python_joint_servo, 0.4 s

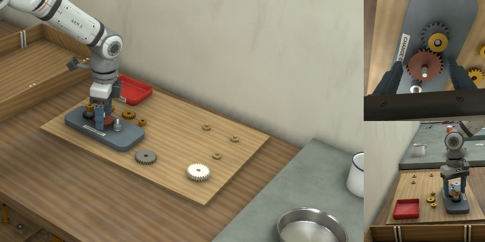R joints 13 32 98 1 50 52, 597 -126 55, 0 1 -100, 91 42 1, 68. Torso joints 480. Base. Camera -466 -998 948, 72 43 -54, 55 -83 9
arm.servo_j([0.233, 0.560, 1.713, 0.010, 0.867, 0.902])
arm.gripper.move(0.068)
torso.move(0.480)
base.move(0.000, 0.000, 0.000)

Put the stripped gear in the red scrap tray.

arm.gripper.move(0.046)
